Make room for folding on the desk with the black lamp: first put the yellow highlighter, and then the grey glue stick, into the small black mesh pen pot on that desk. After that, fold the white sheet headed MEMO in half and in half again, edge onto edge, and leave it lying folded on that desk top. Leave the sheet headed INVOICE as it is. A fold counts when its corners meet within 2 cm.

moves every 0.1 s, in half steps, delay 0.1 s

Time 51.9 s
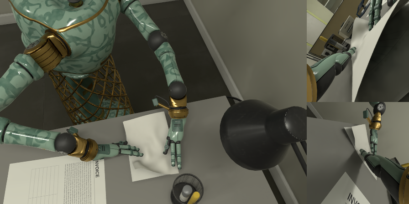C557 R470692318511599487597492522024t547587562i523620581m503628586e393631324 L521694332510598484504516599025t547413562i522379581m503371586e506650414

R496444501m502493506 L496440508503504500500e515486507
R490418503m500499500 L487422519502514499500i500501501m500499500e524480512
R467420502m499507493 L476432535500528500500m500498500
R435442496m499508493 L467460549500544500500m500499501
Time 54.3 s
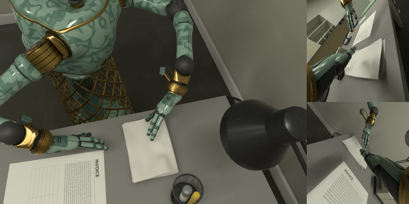C557 R445668314508599487597495522024t547587562i523620581m504629586e378645341 L510677347502598482553514583025t547413562i522379582m504371586e521627426

Le488468484
Li500499499e485468483
Li500498498e485474483
Li500499498e484478482
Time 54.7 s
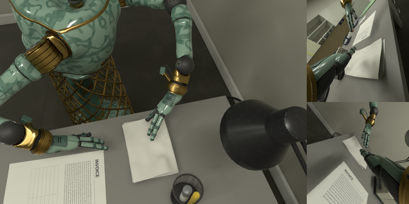C557 R445668314508599487597495522024t547587562i523620581m504629586e378645341 L510677347502598483554513583024t547413562i522380583m504371586e519619424

Li501498498e481478481
Li500499499e481480481
Li501500500e480482480
L498500504i500501501e480486480
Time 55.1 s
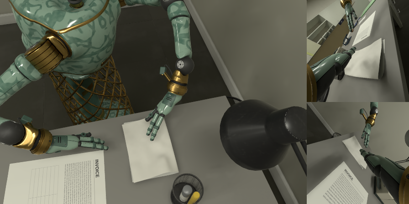C557 R445668314508599487597495522024t547587562i523620581m504629586e378645341 L510677347502598483554514583025t547413562i523378580m504371586e515613421

L502516499498504501500e486510478
L504534495500508500500
L504548495501510502500
L503556498500508500500
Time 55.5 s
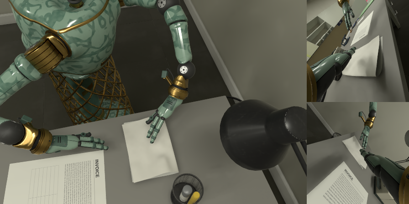C557 R445668314508599487597495522024t547587562i523620581m504629586e378644341 L511682346501598483557514581025t547413562i523379581m504371586e513614417

L503550500500504500500
L500538503
L498528504
L498522504
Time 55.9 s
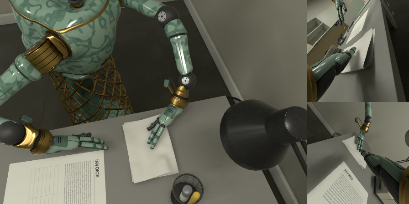C557 R445668314508599487597495522024t547587562i523620581m504629586e378644341 L512692345500599483559514579025t547413562i523379581m504371586e512624415

L495514511499492498500
L494508519500484500500
L491504529502472499500i500502502
L489502535502460499500i500503503m500503504
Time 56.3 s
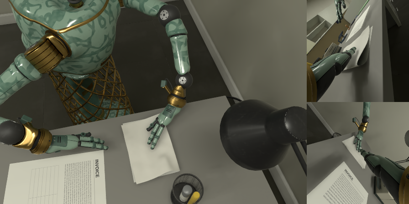C557 R445668314508599487597495522024t547587562i523620581m504629586e378644341 L511694347501598482552515584027t547413562i522377579m504369582e514625416

L486502542502452499500i500503504m500504505
L485504543503448500500i501504504
L482504540503448500500i501504504m500505506
L481504539503448500500i501504505m500505506
